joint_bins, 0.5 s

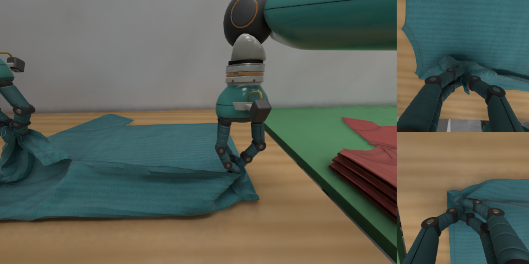R joints 77 28 -67 84 85 -97 -33, 418 -35 78, -20 -5 -98, -21 98 -1, 0, tips 0 -5 145, 12 7 147, -12 -6 143. L joints 55 88 -53 103 -86 85 -49, 396 422 134, -5 -1 -100, 21 -98 0, 0, tips 0 8 146, 12 -4 148, -12 -5 147. Torso joints 489. Base. Head 8 30. Camera 198 13 271, 86 12 -50, 14 -99 0

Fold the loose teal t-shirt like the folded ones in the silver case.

132 105 125 68 141 116 93 1 128 128 128 128 128 128 128 128 128 139 87 116 68 124 150 103 0 128 128 128 128 128 128 128 128 128 128 128 128 128 128 128
